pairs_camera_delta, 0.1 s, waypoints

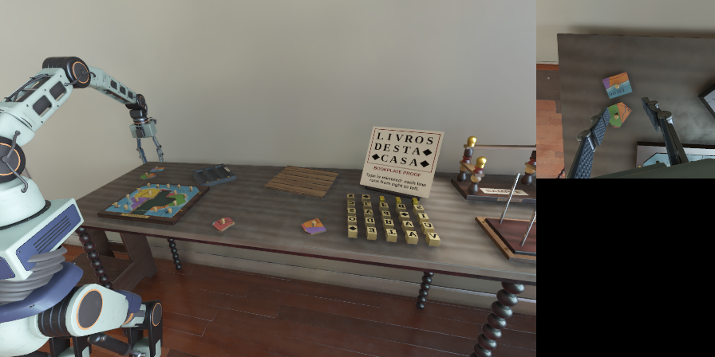R -580 -99 1271, 6 88 48, 100 -8 1, 70. Base. Camera 488, -7 -91 -42

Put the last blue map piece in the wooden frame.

position x=-10 y=-14 z=+32 rotation rx=+0.3 ry=+4.1 rz=+1.9 | base forward=+0 left=+0 turn_left=+0.0
